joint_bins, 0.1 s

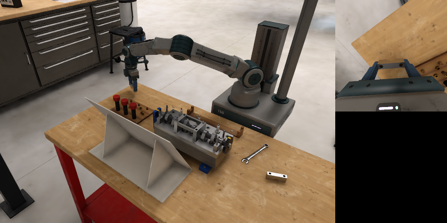R joints 38 63 -55 72 51 70 -69, 324 -578 48, 0 0 -100, 42 91 0, 71. Torso joints 503. Base. Camera 1190 402 783, -63 -52 -58, -64 77 0

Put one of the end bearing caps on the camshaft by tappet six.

119 118 127 138 123 126 115 142 128 128 128 128
